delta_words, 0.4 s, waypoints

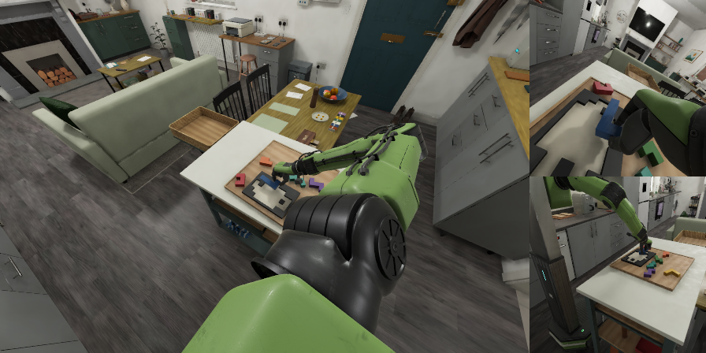R 62 674 502, -16 99 -2, -77 -11 63, 9, tips 15 29 124, 15 62 125, 7 45 62, -10 43 56. Base. Head -53 52. Camera 752, 0 78 62, 100 0 0

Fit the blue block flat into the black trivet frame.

R left 4 up 34 near 28 tipnear 19 ccw 3 tipleft 8 close 9t502514496i502487496m500500500r500500500 B500500500
